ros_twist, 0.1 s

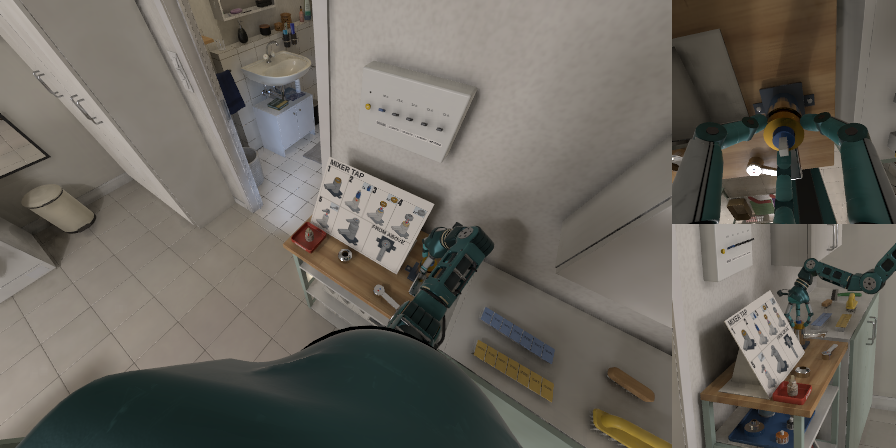R 572 -120 989, -1 0 -100, -79 -61 1, 46, tips 0 -31 152, 27 15 153, -27 16 153. Base. Camera 97 29 1712, 55 23 -80, 39 -92 0

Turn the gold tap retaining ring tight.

twist: {linear: {x: -0.001, y: 0.001, z: -0.003}, angular: {x: -0.02, y: 0.00, z: -1.93}}
gripper: {position: 0.030}
thumb: {thumb_x: 0.000, thumb_y: 0.000, thumb_z: 0.000}
index: {index_x: 0.000, index_y: 0.000, index_z: 0.000}
middle: {middle_x: 0.000, middle_y: 0.000, middle_z: 0.000}
cmd_vel: {linear: {x: 0.000, y: 0.000}, angular: {z: 0.00}}
